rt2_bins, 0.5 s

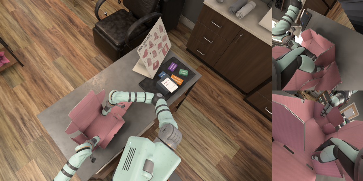R 502 -126 30, 18 1 -98, -2 100 1, 0, tips 15 34 105, 17 44 105, 3 40 102. L 395 63 64, 22 13 -97, -14 99 10, 1, tips 13 -31 105, 18 -45 106, 3 -44 106. Base. Camera 78 81 1252, 29 -36 -89, -73 -68 4

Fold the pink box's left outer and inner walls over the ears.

0 138 130 142 128 144 127 255 128 128 128 128 128 128 128 128 128 141 143 128 128 128 116 255 131 104 112 126 144 117 129 137 122 128 128 128
